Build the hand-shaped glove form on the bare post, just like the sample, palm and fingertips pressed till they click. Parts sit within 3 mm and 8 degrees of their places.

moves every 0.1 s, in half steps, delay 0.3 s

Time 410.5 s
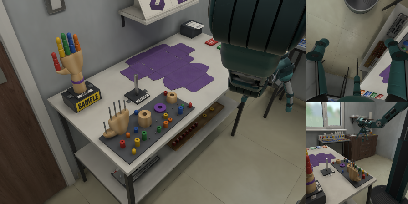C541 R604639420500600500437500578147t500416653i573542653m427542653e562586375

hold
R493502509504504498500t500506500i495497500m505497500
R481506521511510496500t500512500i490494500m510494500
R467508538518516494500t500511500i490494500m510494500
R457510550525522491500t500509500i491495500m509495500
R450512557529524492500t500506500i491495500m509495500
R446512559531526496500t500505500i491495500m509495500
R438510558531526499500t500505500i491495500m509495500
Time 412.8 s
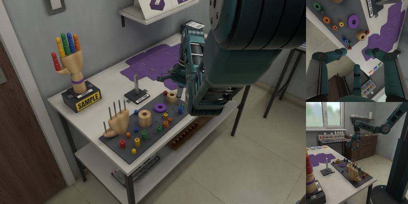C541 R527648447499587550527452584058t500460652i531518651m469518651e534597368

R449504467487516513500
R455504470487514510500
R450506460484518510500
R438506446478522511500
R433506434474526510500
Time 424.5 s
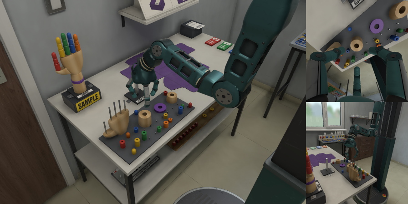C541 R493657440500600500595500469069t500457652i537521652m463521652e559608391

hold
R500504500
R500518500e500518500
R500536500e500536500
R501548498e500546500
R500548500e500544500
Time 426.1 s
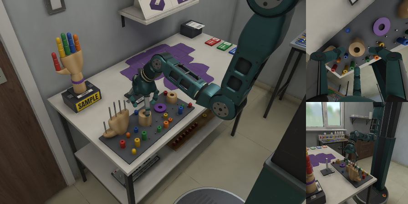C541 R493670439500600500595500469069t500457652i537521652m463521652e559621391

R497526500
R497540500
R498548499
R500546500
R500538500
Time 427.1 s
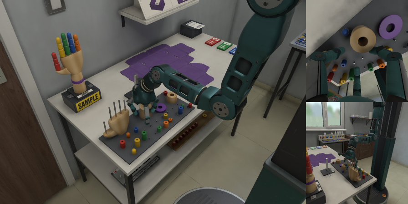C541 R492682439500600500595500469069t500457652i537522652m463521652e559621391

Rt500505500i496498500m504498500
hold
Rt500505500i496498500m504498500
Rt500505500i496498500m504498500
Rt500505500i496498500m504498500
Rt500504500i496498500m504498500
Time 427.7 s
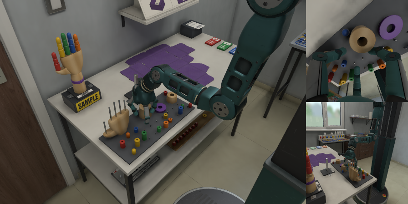C541 R492682440500600500595500469062t500461652i535520652m466520652e559621391

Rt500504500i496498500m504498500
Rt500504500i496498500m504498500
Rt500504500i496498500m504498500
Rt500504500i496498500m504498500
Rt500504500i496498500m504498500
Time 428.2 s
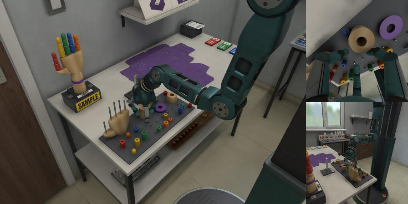C541 R492682440500600500595500469049t500468652i530517652m472516652e559621391

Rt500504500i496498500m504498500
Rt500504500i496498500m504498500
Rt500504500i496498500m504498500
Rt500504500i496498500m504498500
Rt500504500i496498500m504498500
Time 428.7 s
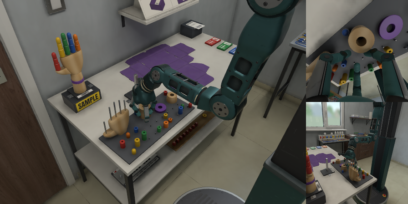C541 R492682440500600500595500469036t500475652i524514652m477513652e559621391

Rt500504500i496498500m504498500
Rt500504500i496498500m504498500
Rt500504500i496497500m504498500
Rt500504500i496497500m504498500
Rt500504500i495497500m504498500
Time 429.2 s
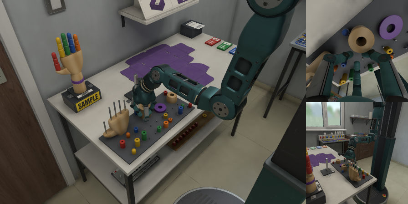C541 R492682440500600500595500469024t500481652i519511652m483510652e559621391

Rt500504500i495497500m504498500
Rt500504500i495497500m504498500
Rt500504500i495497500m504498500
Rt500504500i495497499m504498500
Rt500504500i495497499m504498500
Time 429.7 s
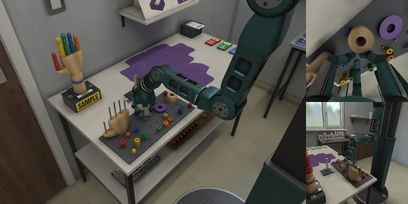C541 R492682440500600500595500469010t500487652i513507653m488507652e559621391

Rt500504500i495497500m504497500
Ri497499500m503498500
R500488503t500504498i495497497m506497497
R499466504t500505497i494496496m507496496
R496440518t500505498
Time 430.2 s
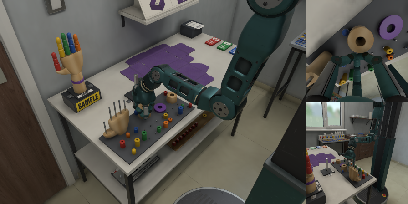C541 R492682440500600500595500469000t500492653i507504653m492504653e559621391

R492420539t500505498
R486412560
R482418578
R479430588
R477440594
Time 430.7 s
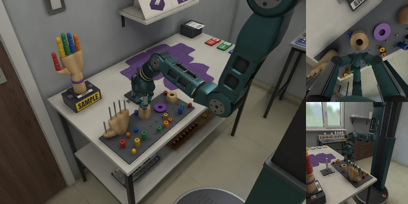C541 R491669445499600500595501469000t500493653i507504653m493504653e557620393

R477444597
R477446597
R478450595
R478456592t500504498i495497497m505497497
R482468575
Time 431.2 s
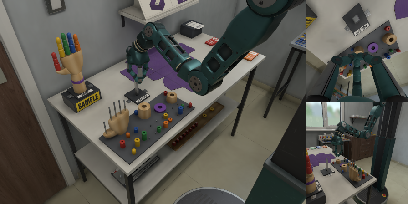C541 R485652468500600500595500469000t500493653i507504653m493504653e544614411

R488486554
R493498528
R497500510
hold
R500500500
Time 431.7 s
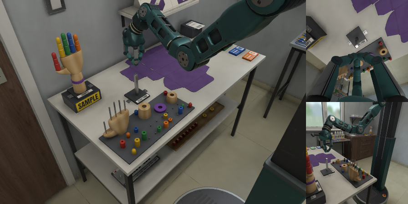C541 R481644487500600500595500469000t500493653i507504653m493504653e535602429

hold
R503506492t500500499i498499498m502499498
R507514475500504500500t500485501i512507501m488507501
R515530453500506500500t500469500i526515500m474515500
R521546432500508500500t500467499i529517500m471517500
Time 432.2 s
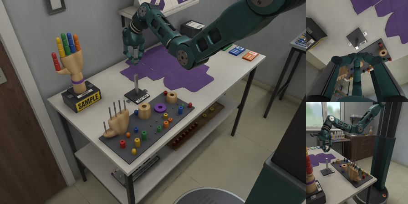C541 R481644488500600500595500469000t500492653i507504653m493504653e535601430

R525556420500510500500
R526560416500512500500t500492499m490506499
R526560416500512500500
R525560417498510499500
R521562422498508499500
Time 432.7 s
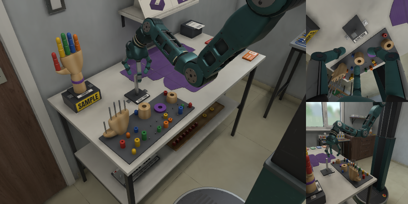C541 R485654473499600500593501463066t500457652i536521653m464521653e541610418

R518562435500508500500
R512556456
R506542477500502500500
R503528492
R501514498
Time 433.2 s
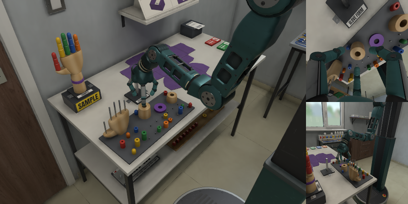C541 R491670454500600500589500455070t500457652i538522652m463522652e552619400

hold
hold
hold
hold
R499516502
R499532502
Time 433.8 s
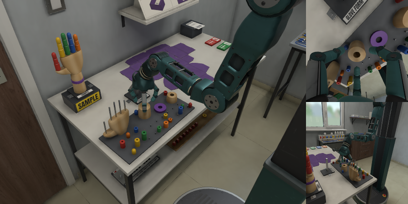C541 R491675452500600500589500455070t500457652i538522652m463522652e554620397

R500538500
R500530500
R500516500
R500506500
hold
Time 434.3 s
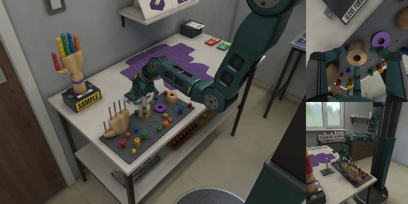C541 R491680452500600500589500455070t500457652i538522652m463522652e554620397

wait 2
Rt500505500i496497500m504498500
hold
Rt500505500i496497500m504498500
Rt500505500i496497500m504498500
Rt500505500i496497500m504498500
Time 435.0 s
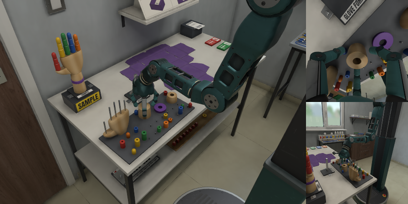C541 R491682452500600500589500455068t500458652i537521652m463521652e554619397

Rt500505500i496497500m504498500
Rt500499500i496497500m499500500
Rt500503499i495497499m505497499
Rt500510497i488493496m513492496
Rt500517495i481489492m521488492
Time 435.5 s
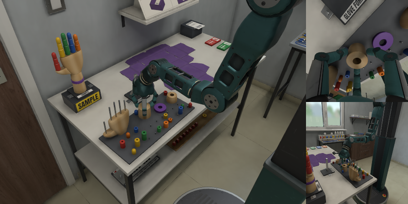C541 R491682452500600500589500455055t500465653i531518653m468519653e554619397

Rt500517494i480488491m522487491
hold
Rm521488492
hold
hold
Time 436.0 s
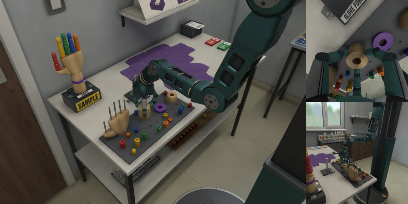C541 R491682452500600500589500455052t500466652i529517652m469518652e554620397

R499480502
R498456503
R493430515
R490416528500498500500
R484412546500496500500
R480418558500494500500
R476424568498490499500
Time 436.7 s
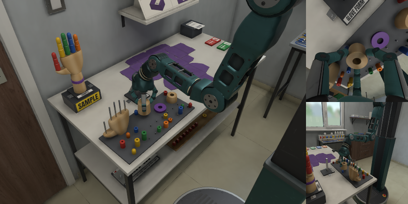C541 R491675453500600500589500455052t500467652i529517652m469518652e553619398

R477430574498488499500
R478436579500488500500
R479442581500488500500
R480450576500490500500
R484462569500492500500
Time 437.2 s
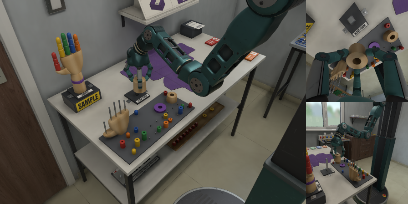C541 R486654468500600500592500461052t500467652i529517652m469518652e543613412

R489484550
R494502531503498500500
hold
R500502503
hold
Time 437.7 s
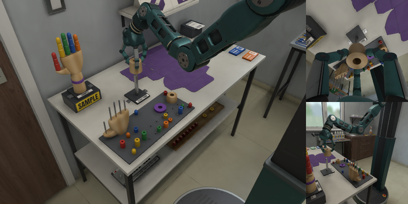C541 R481643486500600499595500468052t500467652i529517652m469518652e535602429

R500500500
Rm521487492
Rm521487492
R498500499m521487492
Rm520487492
Rm520487492
Rm520487492
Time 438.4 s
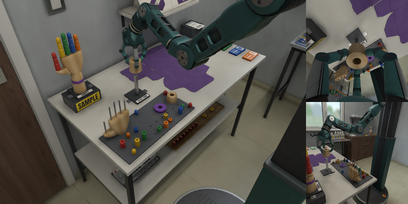C541 R481644488500600500595500468052t500467652i529517652m469518652e535601429

Rm520487492
Rm520486492
R500506500m520486491
R498518499m520486491
R498530499m520486492
R500534500m520486492
R500546500500498500500m520486492
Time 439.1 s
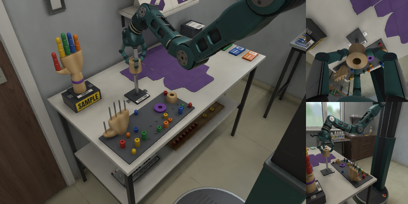C541 R481645488500600500595500468052t500467652i529517652m469518652e535601429

R502568501m520486492
R500588500m520486492
R500594500i480489492m520486492
R500594500i480489492m520486492
R499592502i480489492m520486492
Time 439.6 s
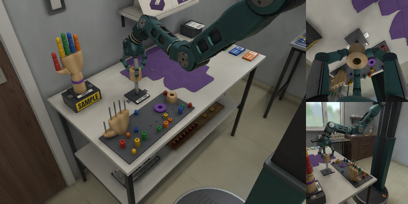C541 R481659488501600500595499469051t500467652i529517652m469518652e535602428

R500576500i480489492m520486492
R500544500i480489492m520486492
R501518498i480489492m520486492
Ri480489492m520486492
R501500498i480489492m520486492
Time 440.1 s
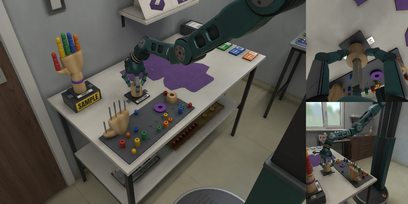C541 R480681488501600500595499469051t500467652i529517652m469518652e533598432

Ri480489492m520486492
Ri480489492m520486492
Rt500508498i490494497m510493497
R500498500t500499500i499500500m501500500
Ri501500500m499500500
R500496500t500499500i501501500m499501500
R500486500t500499500i501501500m499501500
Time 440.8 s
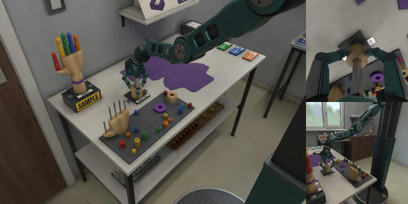C541 R481682488500600500595500469052t500466652i530517652m469518652e532597433

R500468500t500498500i502501500m498501500
R503450490500502500500t500493500i506503500m494503500
R506432474500506500500m496502500
R512430456500512500500
R522444433500522500500t500498500i502501500
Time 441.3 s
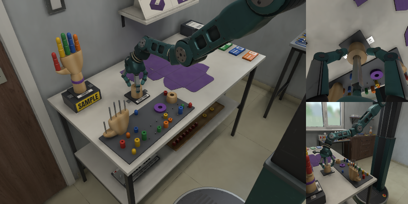C541 R481677488500600500595500469059t500463652i532519653m466520653e533599431

R538468420498530499500
R556494420498534499500
R569514432498534499500
R584528446498530499500
R587534462500524500500
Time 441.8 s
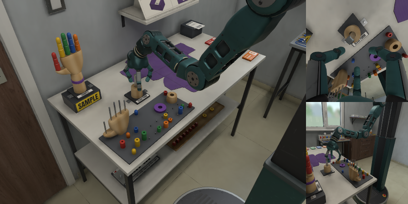C541 R487664473500600501588500453069t500457652i537521653m463521653e542612415

R577544474500518500500
R558550482498514499500
R532546492
R512532497
R503516500
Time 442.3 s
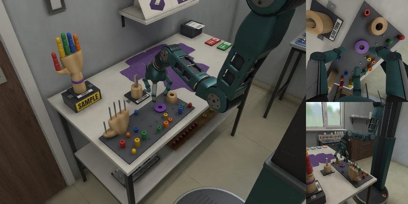C541 R506672462500600501576501435069t500457652i537521653m463521653e557620397

hold
hold
hold
hold
R500512503
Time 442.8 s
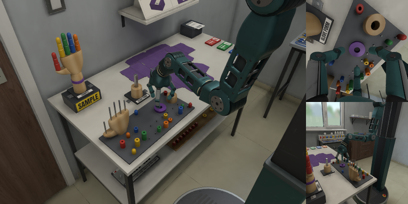C541 R509678461500600500574500433069t500457652i537521653m463521653e559621395

R500524503
R500538503
R500544503
R500542500
R500534500
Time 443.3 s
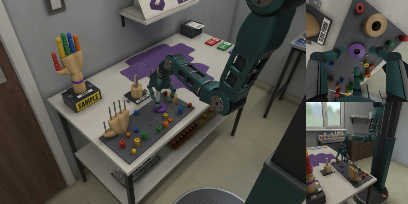C541 R509681461500600500574500433069t500457652i537521653m463521653e559621395

R500520500
hold
hold
hold
Rt500505500i496497500m504497500
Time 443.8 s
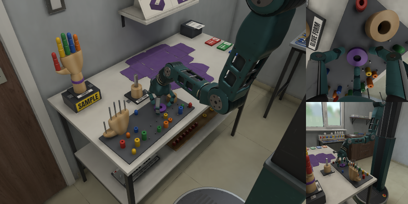C541 R509689462500600500574500433069t500457652i537521653m463521653e559620396

hold
Rt500505500i496497500m504497500
Rt500505500i495497500m505497500
Rt500505500
Rt500505500i495497500m505497500
Rt500503500i495497499m505497499
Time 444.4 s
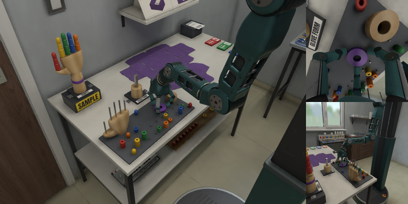C541 R509689462500600500574500433059t500462652i533519653m467519653e559620396

Rt500509497i488493495m513493495
Rt500515495i480489492m520488492
Rt500517494i479488491m521488491
R500490500
R499470502t500515495
R493442505500498500500
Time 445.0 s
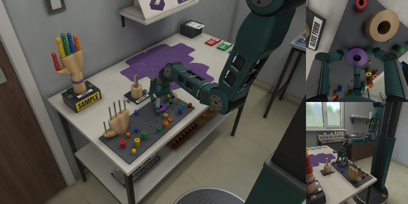C541 R509689462500600500574500433052t500466652i530517652m470517652e559620396

R486416512500496500500
R474406523500492500500
R463408534500486500500
R450418544500484500500
R443426552500482500500
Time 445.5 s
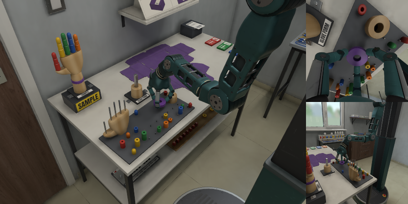C541 R508679463500600500575500434052t500466652i530517652m470517652e558620396

R437436557498484499500
R433442562500484500500
R433452562499486502500
R437462557499486502500
R448478546500490500500
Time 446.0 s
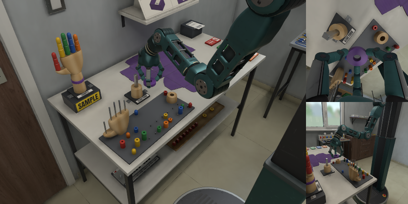C541 R496658474500600500583500445052t500466652i530517652m470517652e547615412

R466496529502494501500
R483508515502496501500
hold
hold
hold
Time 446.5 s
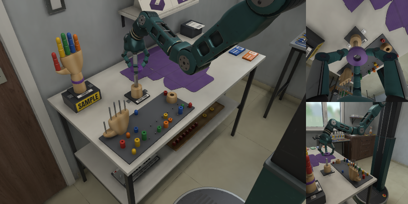C541 R481651487500600499589499454052t500466652i530517652m470517652e536604426

hold
R500514500
R499526502
R500534500
R500534500
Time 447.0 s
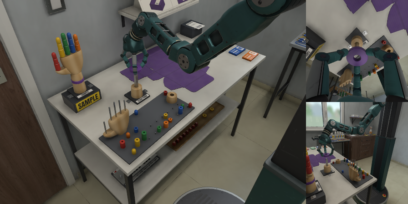C541 R481652488500600500589500455052t500466652i530517652m470517652e535603427

R500550500
R500564500
R500574500
R500570500
R500550500
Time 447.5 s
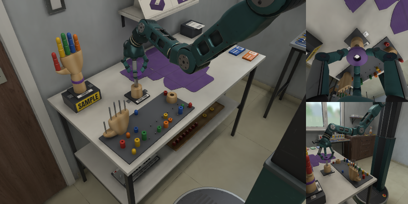C541 R481661488500600500589500455052t500466652i530517652m470517652e535603427

R500526500
hold
R500502500
hold
R500500500
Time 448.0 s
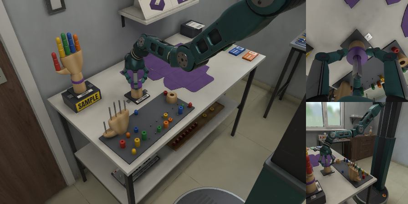C541 R481675488500600500589500455052t500466652i530517652m470517652e534602428

Rt500512496i484491494m516491494
R500498500t500504499i495497499m506497499
Rt500499500i501500500m499500500
R500496500t500499500
R502494501t500498500i501501500m499501500
R509480505500502500500t500498500i502501500m498501500
R520464511t500497500i502501500m498501500
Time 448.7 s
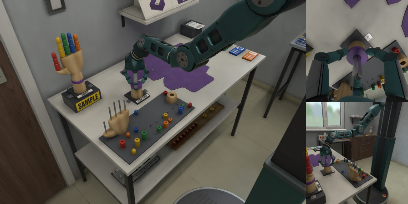C541 R481675488500600500589500455055t500464652i531518652m468518653e534602428

R541448522500506500500i502501500
R566444529500508500500
R588458524
R599478507
R599502484498496499500
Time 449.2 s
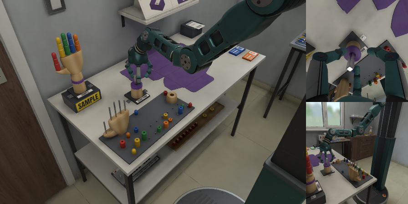C541 R486667491500600500588500452061t500461652i533519652m466519653e537604427

R594518465498494499500
R587532449498492499500
R579538443500490500500
R565546447501490498500
R549552457500492497500
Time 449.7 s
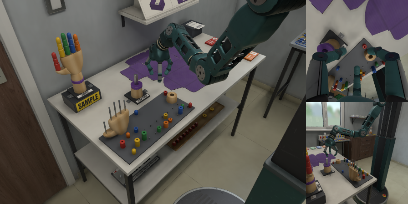C541 R511665488500600500588500453061t500461652i534520652m466520653e551612421

R528548474498496499500
R512536489
R502520497
hold
hold
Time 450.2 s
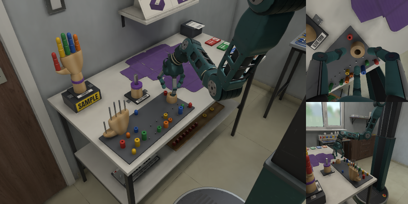C541 R524676478500600500591500459061t500461652i534520652m466520653e559618408

hold
hold
R500518503
R500536503
R502540501
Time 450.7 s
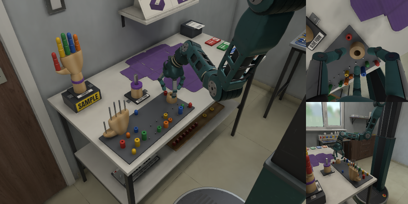C541 R524678477500600500591500459061t500461652i534520652m466520653e560618407

R502532501
R502518501
R500508500
hold
hold
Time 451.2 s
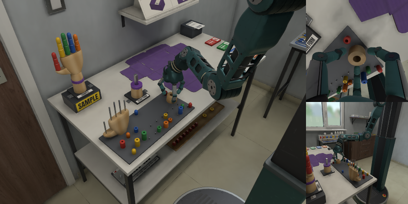C541 R524686478500600500591500459061t500461652i534520652m466520653e559618408

hold
Rt500505500i496497500m505497500
hold
Rt500505500i496497500
Rt500505500i496498500m505497500
Rt500505500i496498500m505497500
Rt500499500i499499500m501500500
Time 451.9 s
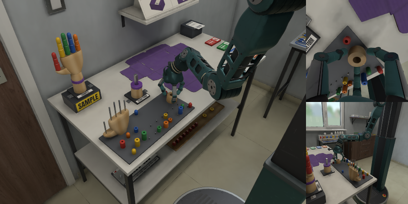C541 R524686478500600500591500459054t500465652i531518652m469518653e559618408

Rt500506498i492496497m508495497
Rt500513496i484491494m516491493
Rt500518494i479488491m522487490
hold
R498486499500498500500
R497464500
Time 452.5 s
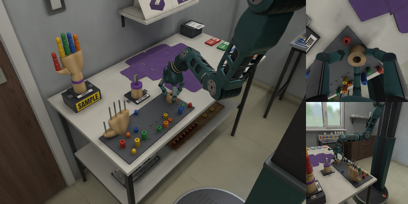C541 R524686478500600500591500459047t500468652i528516652m472516652e559618408

R488436503500498500500
R475412506500496500500
R460400509500494500500
R444402512500492500500
R431414516498492499500
